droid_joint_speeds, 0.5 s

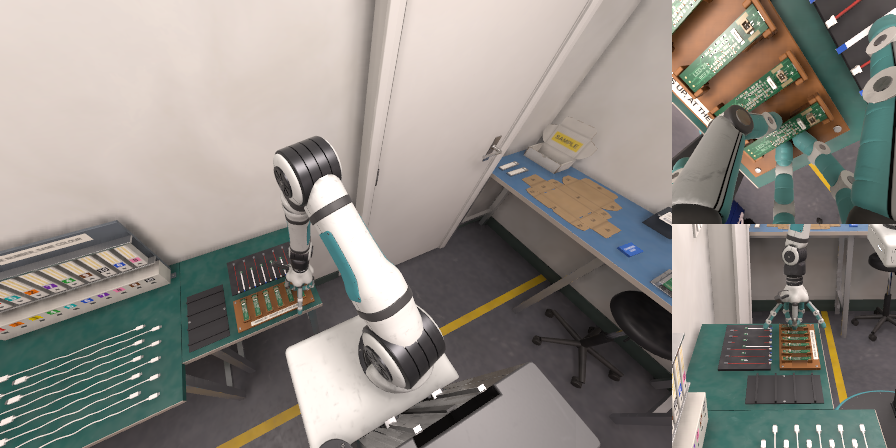R joints -13 47 122 42 12 62, 446 127 827, -1 14 -99, 0 -99 -14, 18, tips 0 -17 147, 102 -33 138, 10 14 147, -10 14 147, -102 -33 138. Torso joints 790. Base. Camera 13 157 1731, 58 -25 -77, -40 -92 0

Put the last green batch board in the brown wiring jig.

[-0.10, 0.01, -0.03, -0.92, -0.04, 1.01, 0.93, 0.000, -0.003, 0.001, 0.000, 0.000, 0.000, -0.004, -0.002, -0.003, 0.003, -0.001, -0.002, 0.000, 0.000, 0.000, 0.000, 0.000, 0.000, 0.000]
